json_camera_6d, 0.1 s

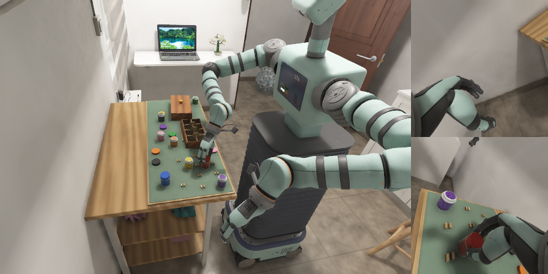R 2 90 941, -6 81 59, -60 44 -67, 28, tips 13 18 104, 21 58 105, 5 59 104. L 78 248 591, -6 79 61, 79 -33 51, 50, tips 12 -8 104, 20 -70 105, 5 -70 105. Base. Camera 695, 6 -80 -60
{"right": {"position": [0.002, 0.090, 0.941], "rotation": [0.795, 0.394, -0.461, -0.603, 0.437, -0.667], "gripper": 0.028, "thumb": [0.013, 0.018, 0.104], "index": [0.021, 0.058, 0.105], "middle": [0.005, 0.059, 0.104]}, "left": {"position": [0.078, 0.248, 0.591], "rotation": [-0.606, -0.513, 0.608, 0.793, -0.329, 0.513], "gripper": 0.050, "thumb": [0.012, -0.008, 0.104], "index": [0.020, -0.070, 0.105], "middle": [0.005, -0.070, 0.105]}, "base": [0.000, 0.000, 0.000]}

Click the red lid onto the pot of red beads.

{"right": {"position": [0.002, 0.092, 0.944], "rotation": [0.795, 0.394, -0.461, -0.604, 0.441, -0.664], "gripper": 0.014, "thumb": [0.013, 0.027, 0.102], "index": [0.020, 0.054, 0.104], "middle": [0.005, 0.055, 0.103]}, "left": {"position": [0.077, 0.249, 0.591], "rotation": [-0.606, -0.512, 0.608, 0.793, -0.329, 0.513], "gripper": 0.051, "thumb": [0.012, -0.008, 0.104], "index": [0.020, -0.071, 0.105], "middle": [0.005, -0.071, 0.105]}, "base": [0.000, 0.000, 0.000]}
